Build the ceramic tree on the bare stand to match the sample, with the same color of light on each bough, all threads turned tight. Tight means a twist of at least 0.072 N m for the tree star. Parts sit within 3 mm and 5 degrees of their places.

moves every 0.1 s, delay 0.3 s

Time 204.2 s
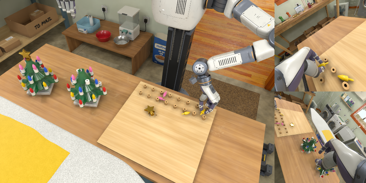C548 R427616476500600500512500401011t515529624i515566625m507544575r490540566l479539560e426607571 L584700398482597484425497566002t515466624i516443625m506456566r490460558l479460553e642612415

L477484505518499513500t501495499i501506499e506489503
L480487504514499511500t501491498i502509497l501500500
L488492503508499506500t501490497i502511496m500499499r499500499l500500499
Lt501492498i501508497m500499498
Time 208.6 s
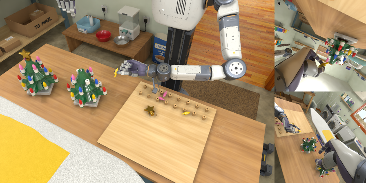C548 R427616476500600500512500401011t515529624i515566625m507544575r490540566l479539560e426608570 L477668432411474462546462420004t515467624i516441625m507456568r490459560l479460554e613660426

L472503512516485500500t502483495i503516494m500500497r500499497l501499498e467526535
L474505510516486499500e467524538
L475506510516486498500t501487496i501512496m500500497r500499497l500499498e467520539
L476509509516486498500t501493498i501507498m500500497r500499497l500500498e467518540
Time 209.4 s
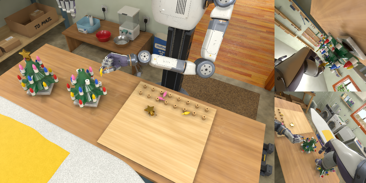C548 R427616476500600500512500401011t515529624i515566625m507544575r490540566l479539560e426607571 L457673438434499425575492434002t515466624i516442625m507456565r490457557l478459552e589678450

L493517503514489496500t500498499i500502499m499500504r500501503l501501503e482497508
L496517501509493497500t500498500m499500504r500501503l501501503e489496500
L498516500504496498500r500501503e495495494
L500511500t500495499i500505499e499497494
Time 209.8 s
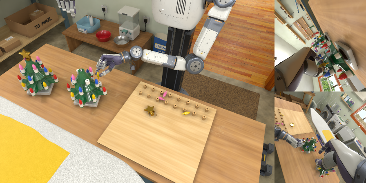C548 R427616476500600500512500401011t515529624i515566625m507544575r490540566l479539560e426607571 L452679440449519416586500448003t515467624i516442625m507456566r490458559l479459554e579680461

Lr500499500
Li500504499r500499499
Lt501497499i501503499
Lt501498499i501502499
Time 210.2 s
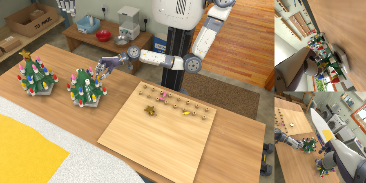C548 R427616476500600500512500401011t515529624i515566625m507544575r490540566l479539560e426607571 L452685440454525415588501453003t515467625i516442625m506456569r490460562l479460556e576679461

L500500501501500500500i500502500m500500501r500501501l500500501
L501500503503500500500t500498500i500501500r500501502e500498496
L501500503503500501500t500497500i500503499m500500501e500498495
Lt500498500i500503499
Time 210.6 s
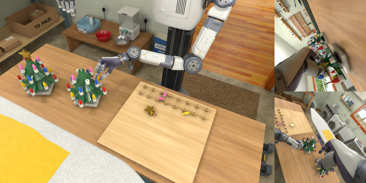C548 R427616476500600500512500401011t515529624i515566625m507544575r490540566l479539560e426607571 L452685440454525415588501453004t515467624i516442625m506456570r490459562l479460556e576679460

Li500502499
Lm500500501
hold
Li500501500l500501501
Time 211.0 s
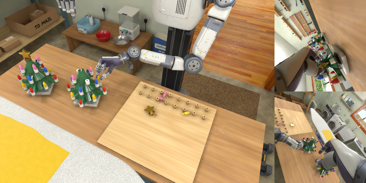C548 R427616476500600500512500401011t515529624i515566625m507544575r490540566l479539560e426607571 L452685441454527415588503453004t515467625i516442625m506456571r490460563l479460557e576679459

L500503500m500500501r500500501
L501506500500500499500e501498495
L501509500e501497493
L501510500t499499499e501496493
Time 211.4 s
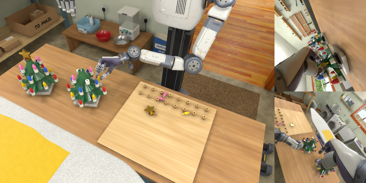C548 R427616476500600500512500401011t515529624i515566625m507544575r490540566l479539560e426607571 L452685441454527415588503453004t515467625i516441626m506456572r490460563l479461558e576679459

L500511500e500498495
L500510500t500499500e500498496
L500506500e500499497
hold
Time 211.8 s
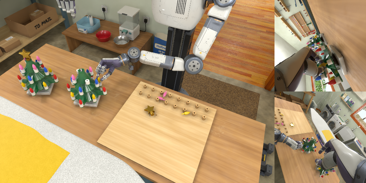C548 R427615476500600500512500401011t515529624i515566625m507544575r490540566l479539560e426607571 L452688441454527415588502453004t515467624i516441626m506456572r490460564l478461558e576678457

hold
hold
Lt500499500i500501500
Lt500501500i500501500
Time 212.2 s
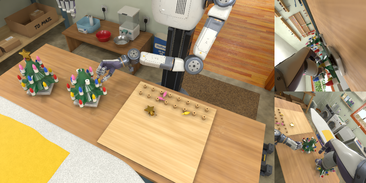C548 R427616476500600500512500401011t515529624i515566625m507544575r490540566l479539560e426607571 L452690441454527415588502453004t515468625i516441626m506456572r490460564l478461558e576677456

Lt500502500i500498500
Lt500505500i499495500
Lt500506500i499492500
Lt500503500i499494500m500500501r500500501l500500501
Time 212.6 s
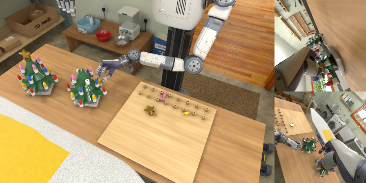C548 R427616476500600500512500401011t515529624i515566625m507544575r490540566l479539560e426607571 L452690441454527415588502453005t515468625i516441626m506456572r490460564l478461558e576677456

hold
Lm500500501r500500501
Lr500500501
Ll501500501
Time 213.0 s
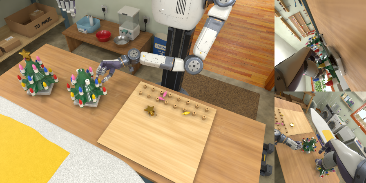C548 R427616476500600500512500401011t515529624i515566625m507544575r490540566l479539560e426607571 L452690441454527415588502453013t515473625i515434626m506456573r490460565l478461559e576677456

L502496504
L506489511e502496491
L512484515501501497500e504492482
L519483514503502492500e505487474
L528487508504504485500e510486471
L536490503505505481500e514483467
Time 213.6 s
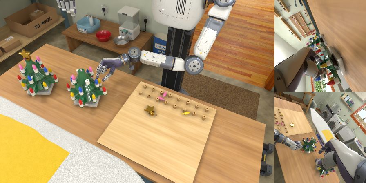C548 R427616476500600500512500401011t515529624i515566625m507544575r490540566l479539560e426607571 L454688444454527415588502453013t515473625i515434626m506456574r490460566l479461560e577677456

L543493499505506480500e519481465
L547495496505505480500
L549497493505505479500
L550498491505505479500
